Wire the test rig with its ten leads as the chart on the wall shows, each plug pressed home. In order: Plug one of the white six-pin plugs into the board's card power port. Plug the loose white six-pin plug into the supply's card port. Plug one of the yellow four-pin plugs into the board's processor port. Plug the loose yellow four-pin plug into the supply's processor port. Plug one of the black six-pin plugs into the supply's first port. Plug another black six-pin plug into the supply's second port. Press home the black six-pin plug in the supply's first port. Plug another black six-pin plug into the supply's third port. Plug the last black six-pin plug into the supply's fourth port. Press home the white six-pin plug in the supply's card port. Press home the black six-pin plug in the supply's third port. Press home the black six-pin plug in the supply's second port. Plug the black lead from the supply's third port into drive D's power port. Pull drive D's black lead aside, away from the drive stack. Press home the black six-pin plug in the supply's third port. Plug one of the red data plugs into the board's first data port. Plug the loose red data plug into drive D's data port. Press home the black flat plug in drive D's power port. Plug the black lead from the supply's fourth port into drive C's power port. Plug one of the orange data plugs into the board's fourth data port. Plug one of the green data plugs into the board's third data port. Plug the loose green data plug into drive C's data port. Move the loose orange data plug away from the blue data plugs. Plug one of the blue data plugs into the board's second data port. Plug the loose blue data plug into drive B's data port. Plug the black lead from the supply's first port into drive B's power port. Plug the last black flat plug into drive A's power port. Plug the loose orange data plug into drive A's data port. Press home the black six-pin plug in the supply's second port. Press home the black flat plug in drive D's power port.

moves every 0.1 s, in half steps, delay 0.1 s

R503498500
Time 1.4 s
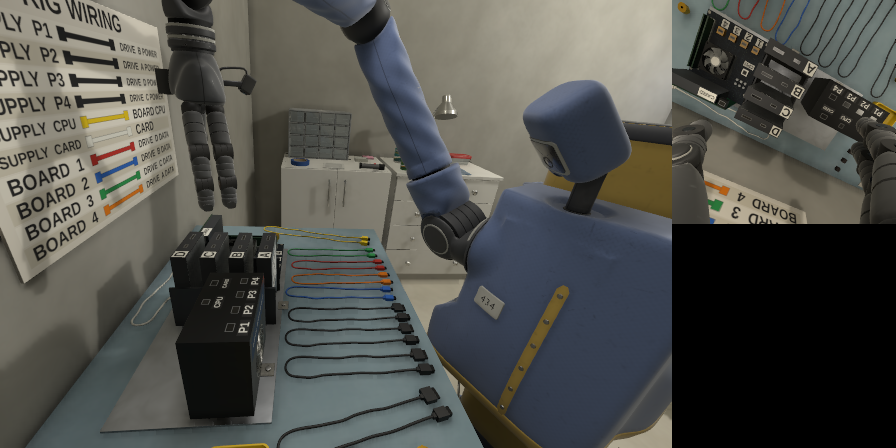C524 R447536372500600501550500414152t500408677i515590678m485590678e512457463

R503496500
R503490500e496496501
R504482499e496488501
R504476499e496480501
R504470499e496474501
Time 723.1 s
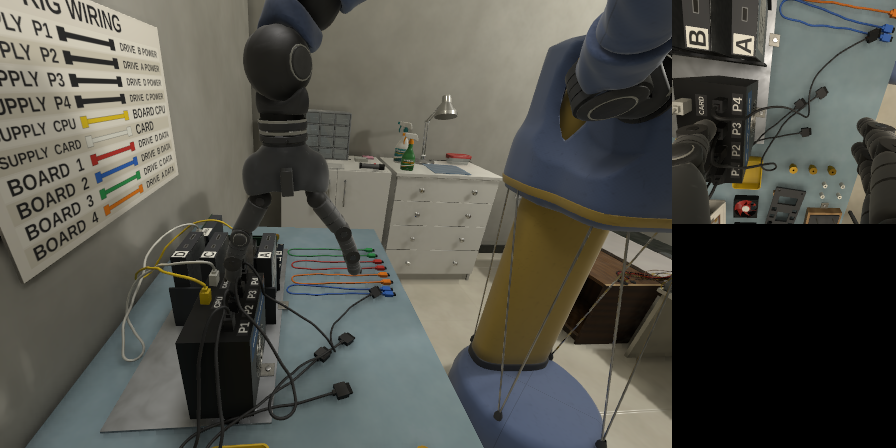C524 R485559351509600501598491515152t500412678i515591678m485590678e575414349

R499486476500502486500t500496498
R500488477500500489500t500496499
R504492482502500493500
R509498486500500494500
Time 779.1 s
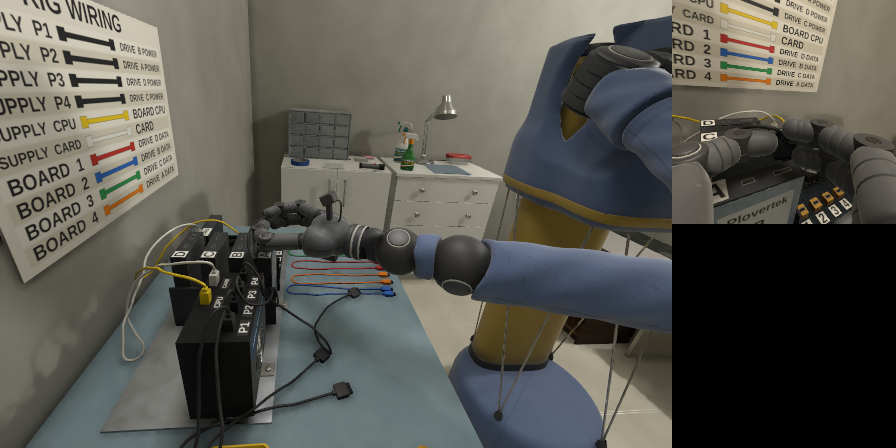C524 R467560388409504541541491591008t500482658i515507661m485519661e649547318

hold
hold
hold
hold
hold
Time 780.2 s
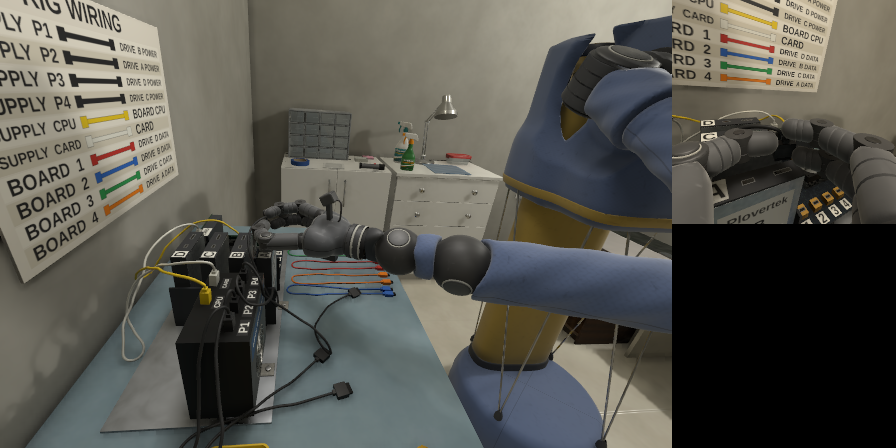C524 R467560388409504541541491591008t500483658i515507660m485519661e649547318

hold
hold
hold
hold
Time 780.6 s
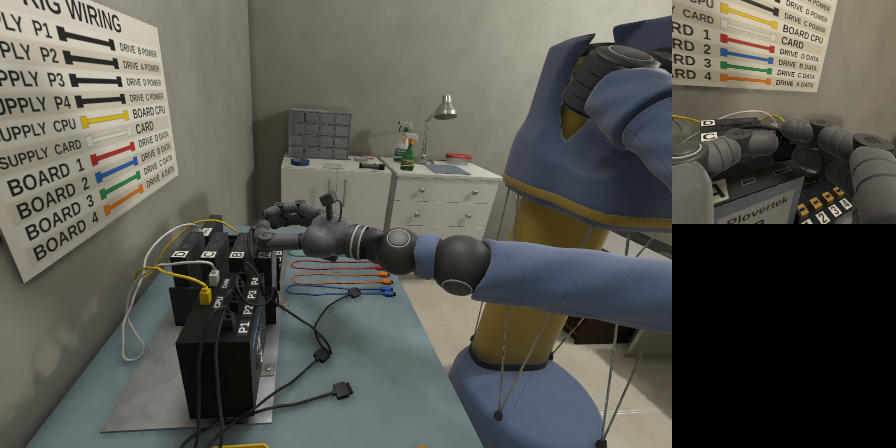C524 R467560388409504541541491591007t500483658i515506660m485519661e649547318

hold
Rt500501501i500508501m500497500
Rm500497500
Rm500498500
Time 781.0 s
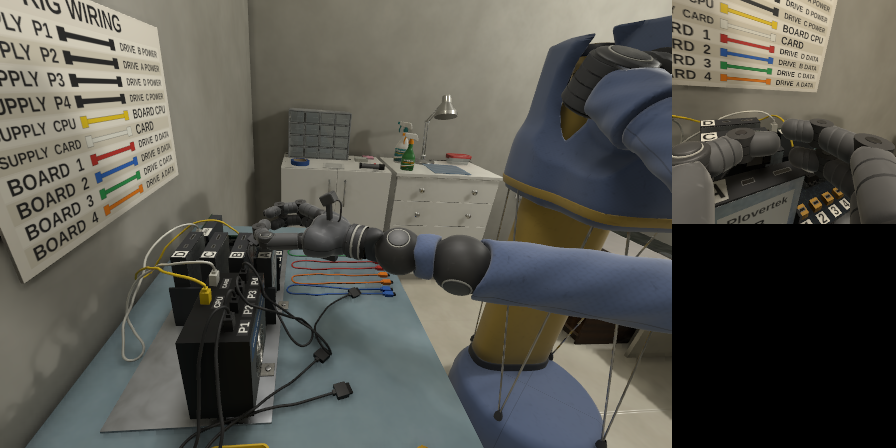C524 R467560388409504541541491591005t500485658i515509660m485515660e649547318

R501490501497508494500t500491500i500512500m500508500
R503482500492520486500t500484501i500517500m500515500
R504476499487528481500
R506474500485528479500
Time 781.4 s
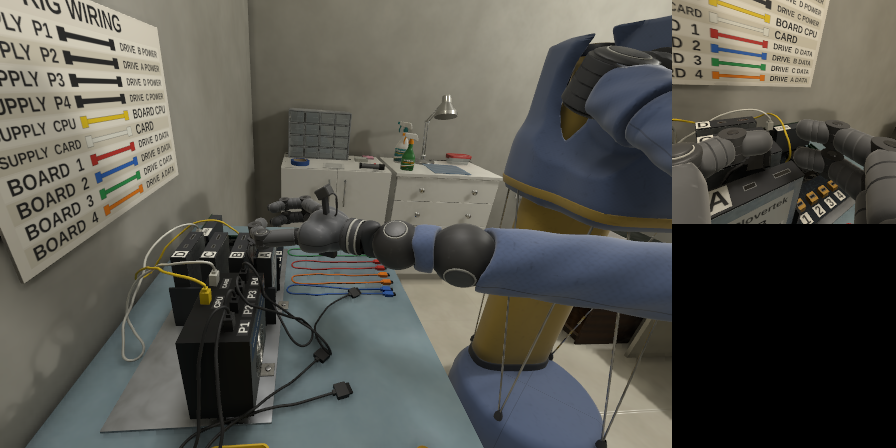C524 R467558388414511549549492587028t500474659i515524660m485524660e647539315

R503476500485528479500
R501478499483530480500t500499499e438372474
R500482497482530481500e432376482
R497486497482530481500
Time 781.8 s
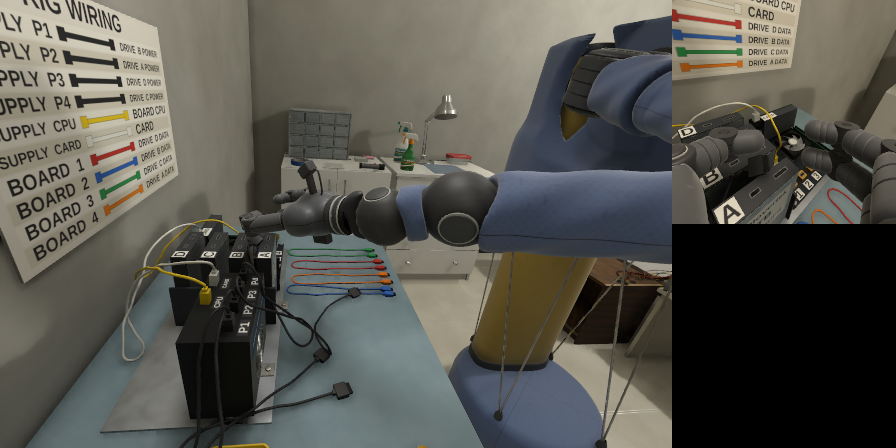C524 R467554388429529564565493576038t500469659i515529661m485529660e637513307

R496488496480528483500
R496490496479528484500
R496492496479530484500
R496494496478530486500
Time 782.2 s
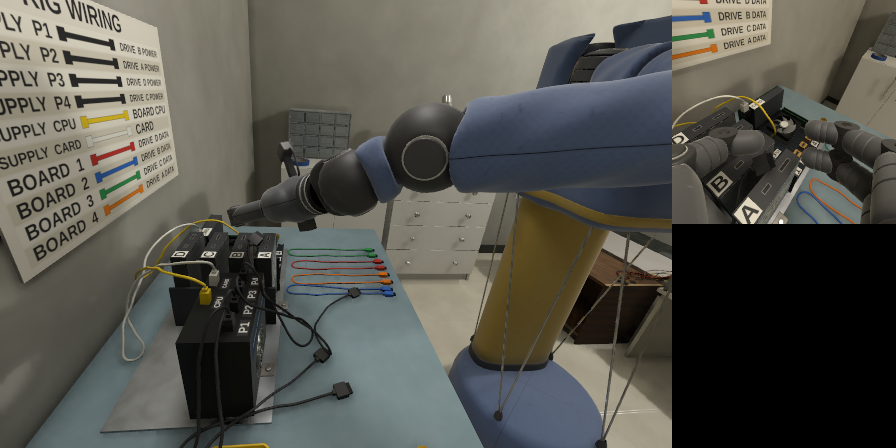C524 R467553387448546572579494561038t500469658i515529661m485529660e623490306

R493494496476528487500
R493494496476528487500
R494494497476528490500
R494496497476528490500
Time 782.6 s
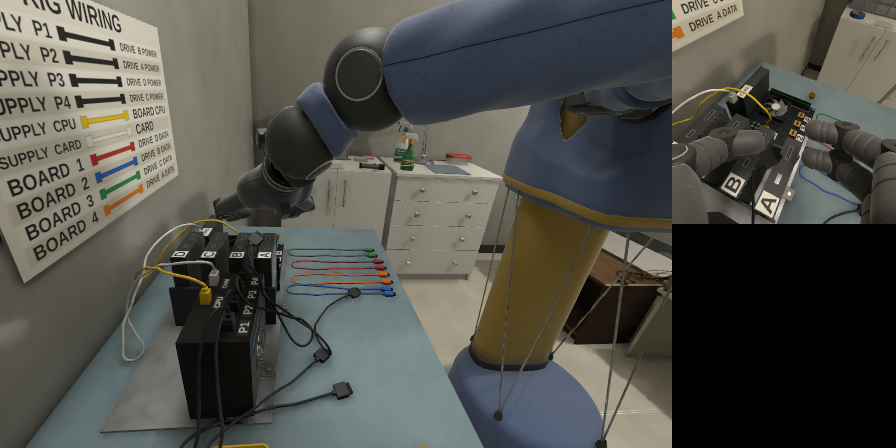C524 R466553385468562571590495544038t500469658i515529661m485529660e606467312

R494498494475528491500
R493498496475528494500
R494498497475528494500
R496498499475528494500
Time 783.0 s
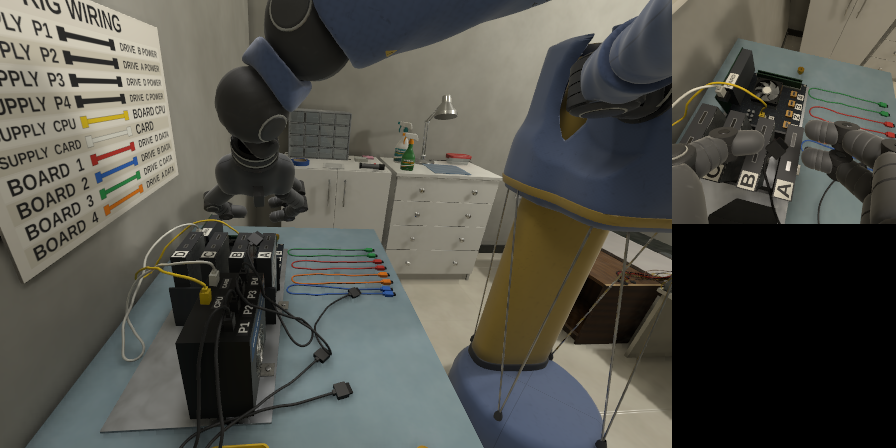C524 R464554384486576564597497525038t500469658i515529661m485529660e589447324

R494498497475530497500
R494498497475530500500
R497498497473528501500
R497498497473526501500
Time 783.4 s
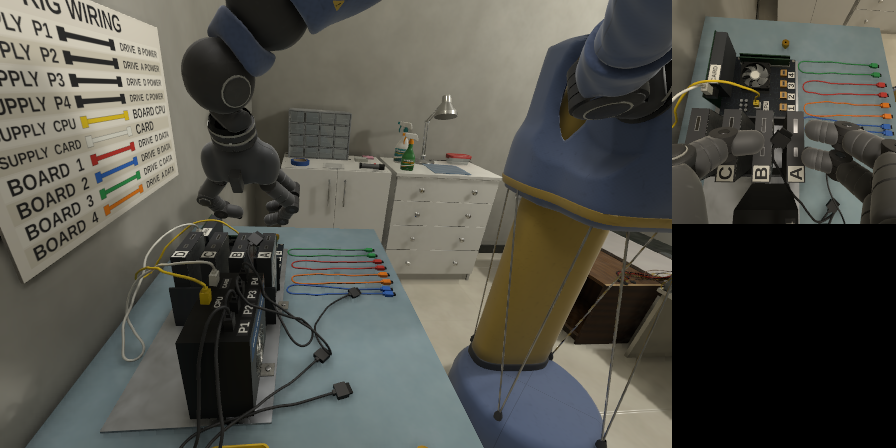C524 R463555382500587550600498504038t500469658i515529661m485529660e574431340

R497498497475528503500
R497500500475528503500
R497500500474528505500
R499502501474528505500
